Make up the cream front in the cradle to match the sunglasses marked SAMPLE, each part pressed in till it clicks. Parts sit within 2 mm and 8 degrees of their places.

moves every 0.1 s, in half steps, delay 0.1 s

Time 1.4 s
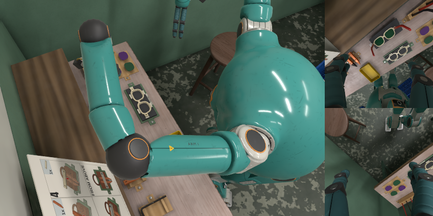C559 R517680452499600501479500402126t500425646i512574647m488574647e580624493 L459673365499600500521500598126t500575645i512426647m488426647e483629295

hold
B498499504
B491495515
B483490529
B475485543
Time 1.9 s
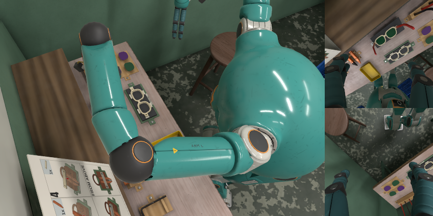C559 R517681451499600501481501402126t500425646i512574647m488574647e579624493 L461674362500600500519500598126t500575645i512426647m488426647e486629294

B468481555
B463478563
B460476570
B459474573
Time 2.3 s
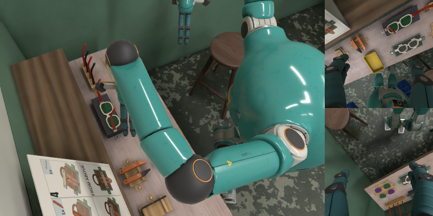C559 R519680445499600501496501400126t500425646i512574647m488574647e574624496 L477673348499600500504500600126t500575645i512426647m488426647e513629284

B459474572
B461476569
B465479563
B469481554
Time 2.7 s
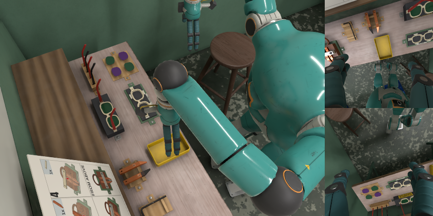C559 R524680437499600500517501402126t500425646i512574647m488574647e566624498 L503673334499600500483500598126t500575645i512426647m488426647e552629278

B476486542
B484491528
B492496514
hold
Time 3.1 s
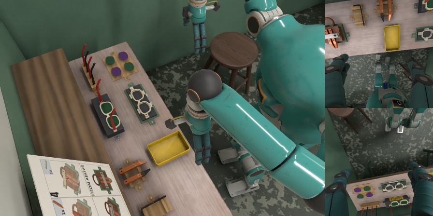C559 R527680432499600500530500405126t500425646i512574647m488574647e561624498 L521673327499600500470500595126t500575645i512426647m488426647e576629278

hold
hold
hold
hold
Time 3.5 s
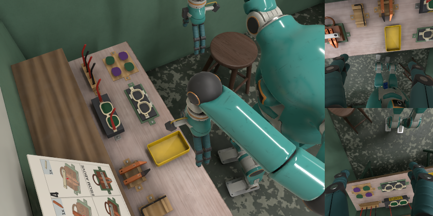C559 R527680431499600500531501405126t500425646i512574647m488574647e560624498 L521673326499600500469500595126t500575645i512426647m488426647e577629278

hold
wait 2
R502502498498500500500
R503504490492498497500e502502502
R505504482487496493500e504500502
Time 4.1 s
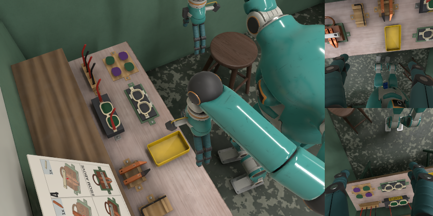C559 R527681431499600500531500405126t500425646i512574647m488574647e560624499 L521673326499600500469500595126t500575645i512426647m488426647e577629279

R508506477481496490500e504502504
R511506467475494490500e505506508
R511504459469494489500e505508510
R508500452461496489500e507510513
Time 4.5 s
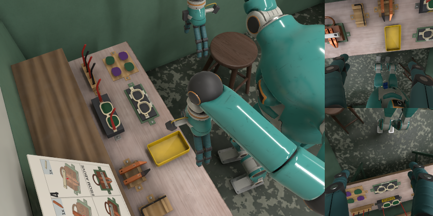C559 R528682427504599489533488406126t500425646i512574647m488574647e561625500 L521673326499600500469500595126t500575645i512426647m488426647e577629279

R504494446455498488500e507512515
R499488442449500490500e507514517
R489478439444506494500e507516517
R477470440442512497500e509516517
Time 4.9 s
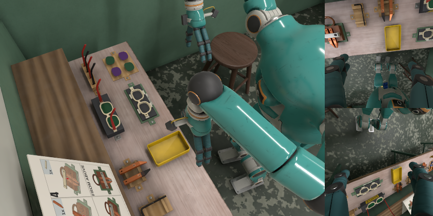C559 R530681413514588455533454418126t500425646i512574647m488574647e563627502 L521673326499600500469500595126t500575645i512426647m488426647e577629279

R462464447444518500500e507518517
R445460458444524502500e505520518
R430460470445532506500e507520519
R417464485451538506500e507520517
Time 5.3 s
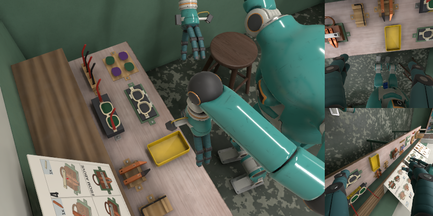C559 R524673402508566425526426438126t500425646i512574647m488574647e564630506 L521673326499600500469500595126t500575645i512426647m488426647e577629279

R406470503457544507500e505520514
R398482520463550505500
R397498536474554504500
R402516550482556501500
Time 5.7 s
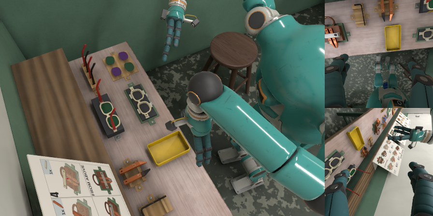C559 R504665400481536408515409462126t500425646i512574647m488574647e565635509 L521673326499600500469500595126t500575645i512426647m488426647e577629279

R409532561490554497500
R421546566498552494500
R434558569505550490500
R448564570509544489500e499516508
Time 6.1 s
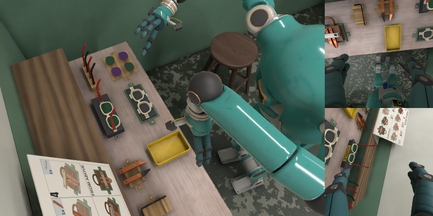C559 R481671414443526422499405469126t500425646i512574647m488574647e565639511 L521673326499600500469500595126t500575645i512426647m488426647e577629279

R463568567511538487500e499520510
R477566558513532485500e498514506
R486560551513528485500e498510504
R493552544511522485500e498508502
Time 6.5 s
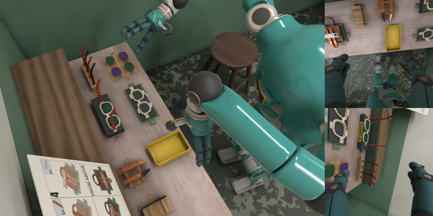C559 R472683427427535441482407467126t500425646i512574647m488574647e565642513 L521673326499600500469500595126t500575645i512426647m488426647e577629279

R497542534509516487500e498506502
R500530524507510492500e500504502
R501516510504504496500e498502500
Re498502500
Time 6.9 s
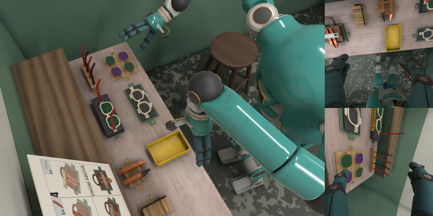C559 R470694437424547456468413463126t500425646i512574647m488574647e564644513 L521673326499600500469500595126t500575645i512426647m488426647e577629279

R500500500
hold
hold
hold
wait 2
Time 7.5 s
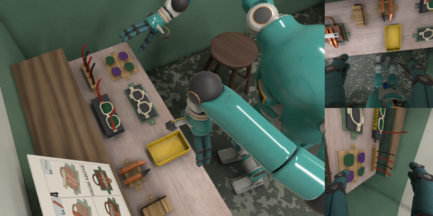C559 R470695437424548457467413463126t500425646i512574647m488574647e564644513 L521673326499600500469500595126t500575645i512426647m488426647e577629279

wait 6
R498502500502502496500t500508500i500492500m500492500
R498506500505502490500t500512500i500488500m500488500
R496510500507502487500t500511500i500489500m500489500
R496512500507504485500t500509499i500490499m500490499
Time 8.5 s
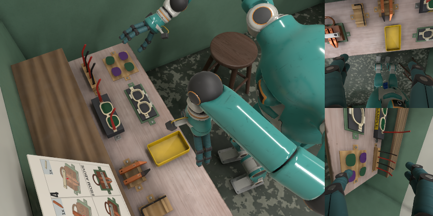C559 R470696437426552458463416461113t500434646i512564647m488564647e563644513 L521673326499600500469500595126t500575645i512426647m488426647e577629279

R496512498507504483500t500507500i500489500m500489500
R494514498510504479500t500506500i500489500m500489500
R494514498510504479500t500506500i500488500m500488500
R494514498510502479500t500507500i500489497m500489497
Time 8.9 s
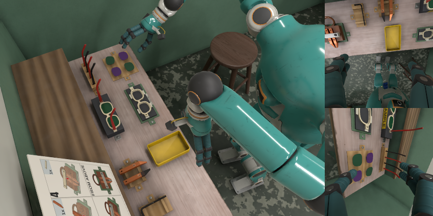C559 R469699437433565464450425458092t500443646i512552647m488552647e559646512 L521673326499600500469500595126t500575645i512426647m488426647e577629279

R494514498510502479500t500507500i500489493m500489493
R494514498510504479500t500508499i500487486m500487486
R494514498510504481500t500509498i500488487m500488487
R494514498510504481500t500509494i500490491m500490491
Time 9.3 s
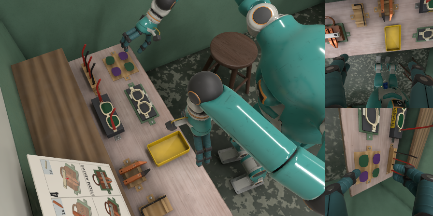C559 R468703437443577471438436454066t500452645i512535637m488535637e552649510 L521673326499600500469500595126t500575645i512426647m488426647e577629279

R494514500510504479500t500509490i500497496m500497496
R492514497510504479500t500511487i500498499m500498499
R492514497510504481500t500511489
R494514498510504481500t500508498i500496499m500496499
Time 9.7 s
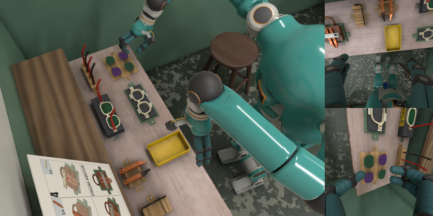C559 R467706436455587477428450452046t500465634i512529631m488529631e544653506 L521673326499600500469500595126t500575645i512426647m488426647e577629279

R494514498510504481500t500508503i500490497m500490497
R494514498510504479500t500496503i500499500m500499500
R494516500510504479500t500498497i500503501m500503501
R492516499510504481500t500502495i500503501m500503501
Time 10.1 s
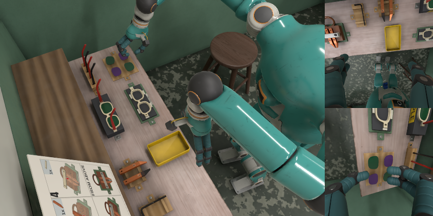C559 R466709436469594484420465452037t500470634i512524630m488524630e536657500 L521673326499600500469500595126t500575645i512426647m488426647e577629279

R492516497512504481500t500514491i500494497m500494497
R494516498512504479500t500501498i500500499m500500499
R494518498510504479500t500497501i500503501m500503501
R492520499510504481500
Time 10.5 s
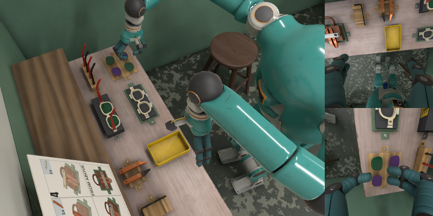C559 R465713436484598492414482452031t500476627i512524629m488524629e528660493 L521673326499600500469500595126t500575645i512426647m488426647e577629279

R492520497509504483500
R494520498509504483500
R496524500507502487500
R496526500505502492500
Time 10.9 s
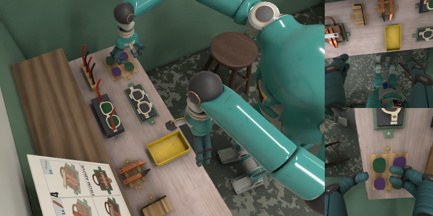C559 R464718436498600499411497454039t500471630i512528631m488528631e522664486 L521673326499600500469500595126t500575645i512426647m488426647e577629279

R498524500502502496500
R500518500
R500510502
R500504500
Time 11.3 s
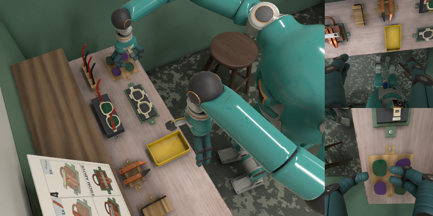C559 R463722436500600500411500455039t500471630i512528631m488528631e520666483 L521673326499600500469500595126t500575645i512426647m488426647e577629279

hold
hold
R498514500e498498498
R496528502
R496528502
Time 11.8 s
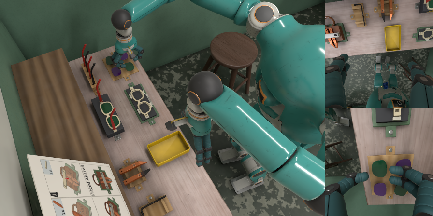C559 R463724436500600500411500455039t500471630i512528631m488528631e520666483 L521673326499600500469500595126t500575645i512426647m488426647e577629279

R498522500
R500520500500498500500
R500516500
R500510500
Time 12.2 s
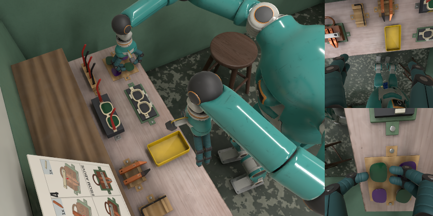C559 R463729436500600500411500454039t500471630i512528631m488528631e520668483 L521673326499600500469500595126t500575645i512426647m488426647e577629279

hold
hold
hold
Rt500507500i500495500m500495500
hold
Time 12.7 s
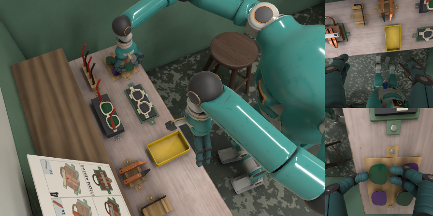C559 R463731436500600500411500454039t500471630i512528631m488528631e520669483 L521673326499600500469500595126t500575645i512426647m488426647e577629279

Ri500495500m500495500
Rt500498500i500499500m500499500
Rt500499499i500498499m500498499
Rt500501498m500497499
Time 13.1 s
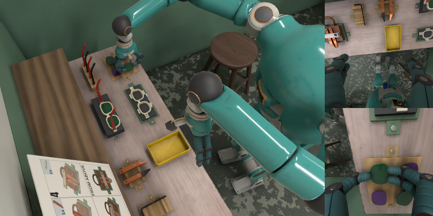C559 R463730436500600500411500454032t500475630i512524631m488525631e520669483 L521673326499600500469500595126t500575645i512426647m488426647e577629279

Ri500498499
Rt500503499i500497499m500497499
Rt500503499
Rt500504499m500497499
